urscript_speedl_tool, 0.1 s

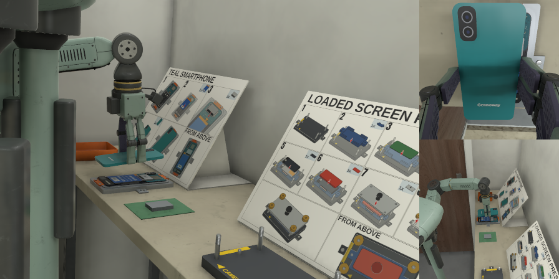R -172 258 1070, 6 100 8, 53 4 -85, 72. Base. Camera 333, 2 19 98, 100 -8 0

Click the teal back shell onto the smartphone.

speedl(in_tool([-0.006, 0.053, 0.086, -0.11, -0.20, -0.01]), a=5)
rq_move(124)
set_base([0.000, 0.000, 0.00])
